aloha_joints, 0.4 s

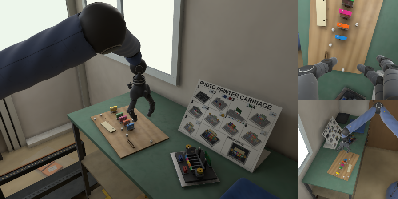R joints 44 126 -71 100 -64 18 150, 202 -968 126, 1 -5 -100, 24 -97 5, 83, tips 0 -42 177, 15 90 178, -15 37 178. Torso joints 626. Base. Camera -692 -567 736, 79 -39 -47, -45 -89 -1
[0.774, 2.199, -1.241, 1.746, -1.120, 0.318, 2.613, 0.55, 0.000, -0.042, 0.177, 0.015, 0.090, 0.178, -0.015, 0.037, 0.178, 0.626, 0.000, 0.000, 0.000]

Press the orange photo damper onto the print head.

[0.720, 2.091, -1.109, 1.765, -1.173, 0.291, 2.637, 0.55, 0.000, -0.043, 0.177, 0.015, 0.090, 0.178, -0.015, 0.037, 0.179, 0.626, 0.000, 0.000, 0.000]
